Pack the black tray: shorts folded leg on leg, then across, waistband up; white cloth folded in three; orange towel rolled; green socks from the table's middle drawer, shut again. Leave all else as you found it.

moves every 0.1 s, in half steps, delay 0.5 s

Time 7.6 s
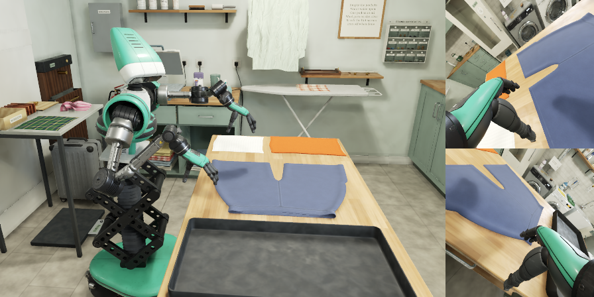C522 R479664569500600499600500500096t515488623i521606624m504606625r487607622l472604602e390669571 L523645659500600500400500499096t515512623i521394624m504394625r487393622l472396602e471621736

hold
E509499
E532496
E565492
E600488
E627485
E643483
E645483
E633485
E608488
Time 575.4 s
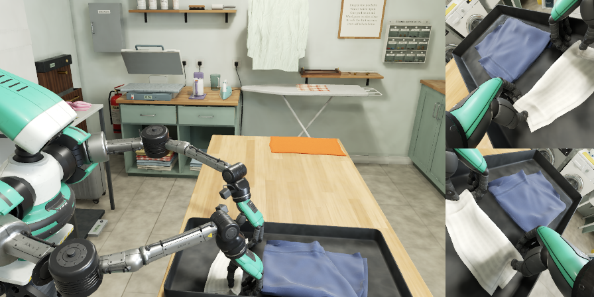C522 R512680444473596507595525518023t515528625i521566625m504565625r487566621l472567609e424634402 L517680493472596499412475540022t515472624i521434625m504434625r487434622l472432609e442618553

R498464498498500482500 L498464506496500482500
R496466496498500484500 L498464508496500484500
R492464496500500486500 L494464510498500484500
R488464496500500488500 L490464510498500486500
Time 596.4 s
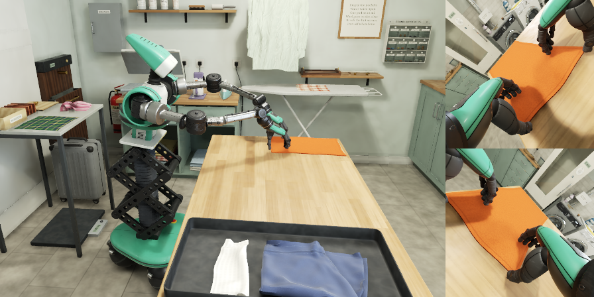C522 R573682702504600501598496519070t515504625i521589626m504589625r487590621l472591608e470636663 L577682747504600498410504542069t515496624i521411625m504411625r487410622l473409608e488620810

R498508500 L498508500
R500506500 L498508500
R500504500
R500502500 L500504500
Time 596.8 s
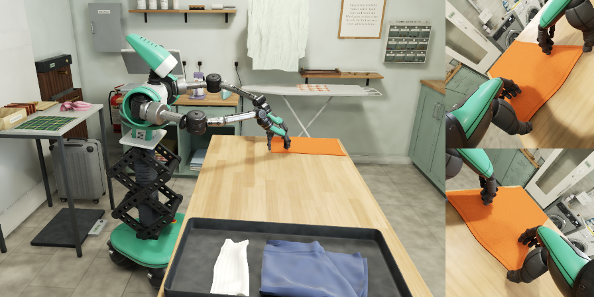C522 R573683702504600501598496519070t515504625i521589626m504589625r487590621l472591608e470637663 L577683747504600498410504542069t515496624i521411625m504411625r487410622l473409608e488620810

hold
hold
Ri500501499
Lm500500501
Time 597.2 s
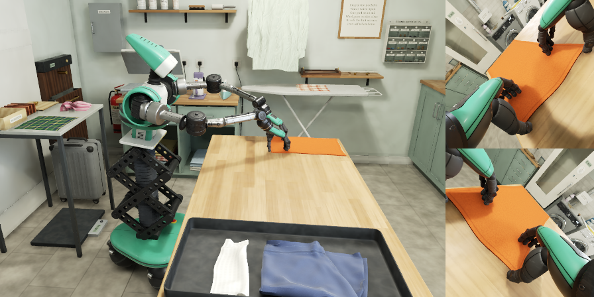C522 R573685702504600501598496519070t515504625i521589626m504589625r487590621l472591608e470637663 L577685747504600498409504542070t515496624i521411625m504411625r487410622l473409608e488621810

hold
R500502500
R500504500 Lt501500500m501499500
L500506500
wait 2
Rt500505500i500493501m500494500r500494500l501492501 Lt500494500i500507500m500506500r500505500l500509501
Rt500510500i500487501m500489500r500488500l501486501 Lt500488500i500512500m500511500r500511500l500515501
Rt500511500i500487500m500488500r500488500l500487500 Lt500487500i500513500m499512500r500512500l500514501
R502506500t500511500i500489500m500488500r500489500l500496500 Lt500488500i500511500m499512500r500512500l500505500
Rt500510500i500495500m500495500r500495500l500497500 Lt500490500i500505500m500505500r500505500l500503500
R502506498500500502500i500495500m500495500r500496500 Lt500497500i500505500m500505500r500504500
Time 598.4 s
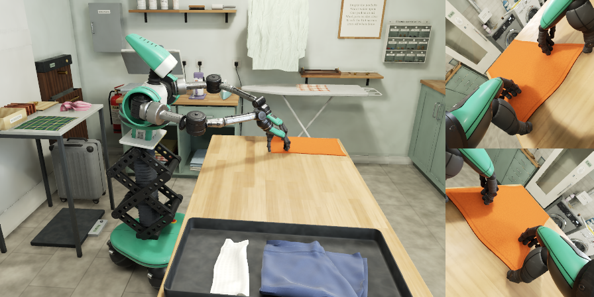C522 R573685702504600501598496519070t515505625i521590625m504590625r487590621l472591608e470637663 L577685747504600498409504542070t515496624i521411625m505411625r487410622l473409608e488621809

Rt501510499i499493499m500496499r500494500l500494500 Lt500497500m500504500
Rt502521495i499485497m500491498r500493500l500493500 Lt501500500i500501500m500501500r500503500l500502500
Rt502525493i499482496m500489498r500493500l500493500 Lt501487498i500506499m500504499r500504500l500504500
Rt501514496i499487497m500492499r500494500l500494500 Lt502476495i499512498m500507498r500504500
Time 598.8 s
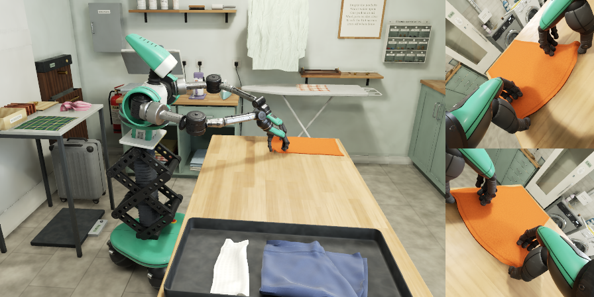C522 R573685703504600501598496519047t515514625i521576626m504576625r487575622l473578609e470638663 L577684746504600498410504543046t515484624i521424625m504423626r487425622l473424609e488621809

Rt499501500i500494499m500495500r500494500l500494500 Lt502474493i499514497m500508498r500503500l500503500
Rt499494503i500499501r500494500l500494500 Lt501486497m500507499r500504500l500504500
Rt499492503i500501502m500498501 Lt500499501i500506499r500506500l500505500
Rt499493502r500497500l500497500 Lt499507503i500501500l500505500
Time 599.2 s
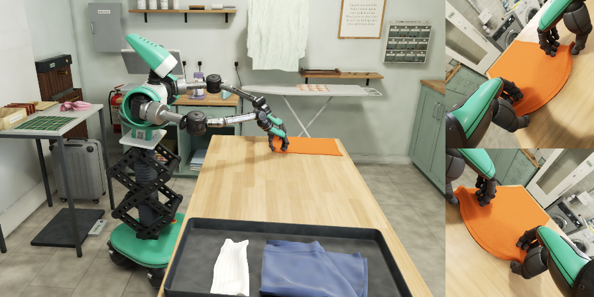C522 R573685703504600501598496519023t516531622i521568625m504570624r487569622l473571609e470638664 L577684746504600498410505543042t515482624i521426625m504425626r487428622l472426609e488621809

Ri500501501m500497501r500497500l500497500 Lt499508503i500501501m500502501r500504500l500504500
Rt499491502i501512501m500506501r500509500l501508500 Lt499507502r500503500l500503500
Rt500490502i501516501m499510501r501510500l500510500 Lt500506502i500500501l500502500
Rt500492501i501517500m499511500l501509500 Lr500502500l500502500
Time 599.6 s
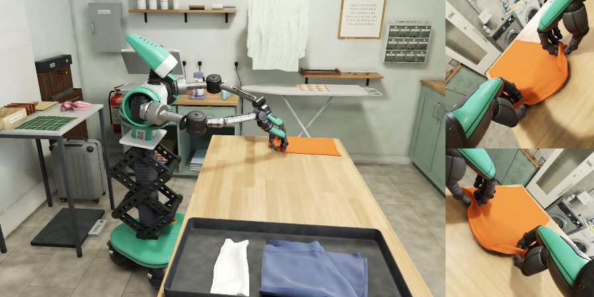C522 R573685703504600501598496519010t516537621i521560623m504565624r487562622l473564609e470638664 L577685746504600498410505543009t517458619i521436623m505432624r487432622l472430609e488621809

Ri500512500m499508500r500507500l500507500 Lt500503501m499502500r500502500
R502502500500500500500t500498500i500508500 L502502500500500500500l500502500
Rt500498500
Ri500502500 Lr500501500
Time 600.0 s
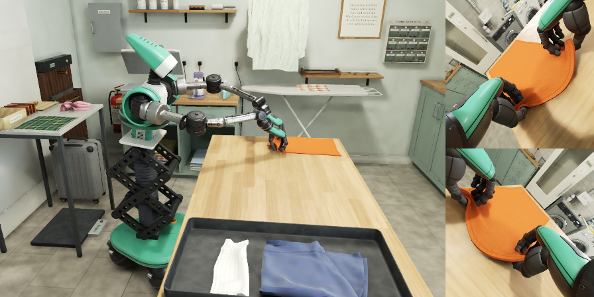C522 R573685703504600501598496519023t515527624i521565625m505567625r487563622l473565610e470637664 L577685746504600498410505543017t515467623i521436625m505434625r487438622l472436609e488621809

Ri500499501m500499500
Ri500498501m500498500 Lm500501500
Ri500497501m500497501 Lt500499500
Ri500496500 Lt501491497i500504499m500504499
